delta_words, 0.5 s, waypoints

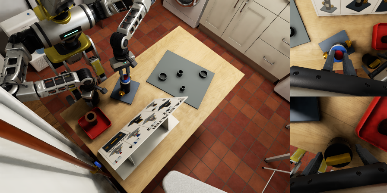R -204 920 432, 0 100 0, -13 0 -99, 90. L -31 796 499, 12 97 -21, -87 0 -49, 22. Base. Camera 1819, 8 90 43, 100 -9 0

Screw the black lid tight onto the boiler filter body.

R right 0 close 43 L down 1 ccw 1 close 9 B500500500
